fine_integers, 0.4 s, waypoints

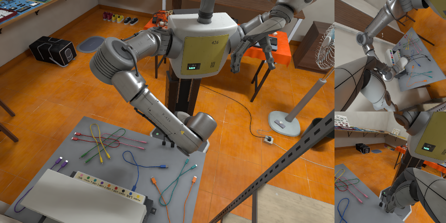R 437 -228 258, -7 -34 -94, -98 18 1, 0, tips 19 46 123, 20 57 125, 7 49 67, -12 47 60. L 441 30 566, 50 0 -86, 13 99 8, 104, tips 9 10 133, 25 -112 135, 7 -113 135, -11 -113 131. Base. Camera 879 -369 923, -63 17 -76, 21 98 4
43730,-22808,25774,18226,-21915,3117,0,1874,4570,12337,1964,5710,12490,732,4921,6713,-1164,4727,5977,44118,2951,56598,2037,26062,617,10370,876,994,13308,2489,-11244,13485,650,-11262,13530,-1134,-11326,13128,0,0,0

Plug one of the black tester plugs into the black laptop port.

50663,-23019,22380,19342,-21057,3404,0,2374,7770,10237,2664,2710,9990,729,4933,6705,-1163,4723,5984,44055,2894,56621,2034,26047,577,10370,877,989,13310,2490,-11247,13484,651,-11255,13531,-1134,-11325,13128,1,-4,-3
